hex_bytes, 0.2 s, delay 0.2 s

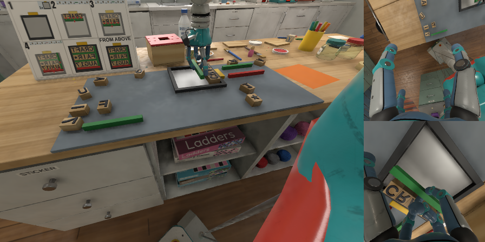R 59 215 516, 0 100 -1, -20 1 98, 68, tips 0 -98 105, 11 0 125, 0 -17 79, -11 0 124. L -322 -265 182, 0 100 0, 74 0 67, 126, tips 0 73 123, 73 0 123, 0 -73 123, -73 0 123. Base. Head -42 45. Camera 275, 0 71 71, 100 0 0

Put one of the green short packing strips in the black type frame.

8037FD805800800800764800800800800800800800800800800800800800800800800800800000800800800800800800800800800800800800800800800800800
